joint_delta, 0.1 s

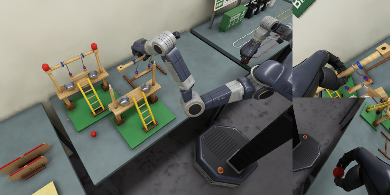R joints 52 72 -71 129 94 -94 -15, 285 -121 158, 0 -24 -97, 0 97 -24, 23, tips 14 26 124, 24 64 125, 7 64 125, -10 43 56, -22 42 51. L joints 63 82 -22 70 59 -97 -12, 519 519 367, 22 -2 -98, -98 -3 -22, 11, tips 15 -34 125, 23 -59 126, 6 -60 125, -11 -43 56, -22 -41 51. Torso joints 592. Base. Camera -29 901 951, 48 -35 -81, -60 -80 -1

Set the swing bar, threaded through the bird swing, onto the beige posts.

R501499498500498501499485t501512497i500494498m500493497r500499500l500500500 L529545521420520491437489t502486496i499508497m499506497r500500500l501501501 T501
